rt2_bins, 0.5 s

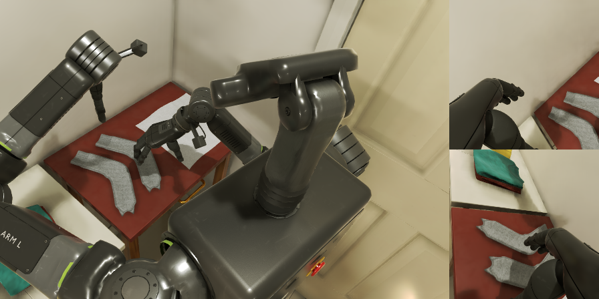R 400 -79 881, 0 0 -100, 53 85 0, 96, tips 15 -11 123, 21 104 125, 4 105 125, -12 105 122, -28 104 103. L 489 55 1099, 0 0 -100, -100 1 0, 96, tips 15 11 123, 21 -104 125, 4 -105 125, -12 -105 122, -28 -104 103. Base. Camera -116 290 1699, 41 -51 -76, -66 -74 14

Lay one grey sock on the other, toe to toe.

0 130 122 119 131 127 133 108 128 145 128 128 111 128 128 112 128 128 111 128 128 117 132 161 112 52 127 128 56 108 128 111 128 128 145 128 128 144 128 128 145 128 129 140 132 128 128 128
